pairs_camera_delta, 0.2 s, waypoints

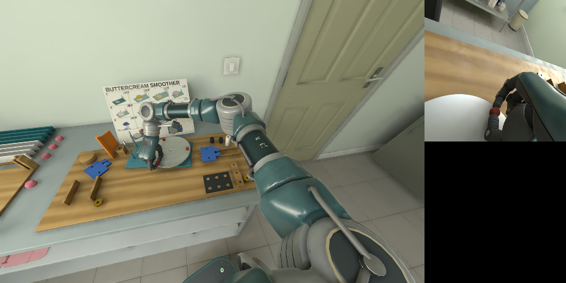R -234 97 611, 4 67 74, -30 71 -63, 4, tips 18 33 107, 19 58 108, 7 45 62, -10 43 56, -22 41 51. Base. Head -29 46. Camera 548, 0 -69 -72

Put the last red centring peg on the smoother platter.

position x=+0 y=+3 z=+1 rotation rx=+0.0 ry=+0.0 rz=-0.1 grip=-4 thumb thumb_x=+1 thumb_y=+7 thumb_z=-4 index index_x=+1 index_y=-9 index_z=-5 middle middle_x=+0 middle_y=+0 middle_z=+0 ring ring_x=+0 ring_y=+0 ring_z=+0 little little_x=+0 little_y=+0 little_z=+0 | base forward=+0 left=+0 turn_left=+0.0 | head pan=+0.1 tilt=+0.0
